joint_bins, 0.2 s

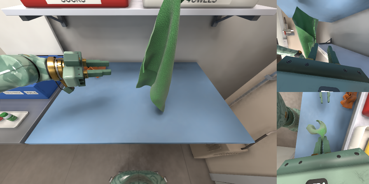R joints 135 28 -67 83 -116 138 80, 483 -99 1217, 13 31 -94, 87 42 25, 4. L joints 88 72 -71 130 122 -25 145, 488 115 1028, 37 -90 -23, 92 32 21, 32. Torso joints 200. Base. Head 0 50. Camera 207 0 1228, 64 0 -77, 0 -100 0

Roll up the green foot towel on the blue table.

128 128 128 128 128 128 128 9 128 128 128 128 128 128 128 74 128 128 128 128 128 128
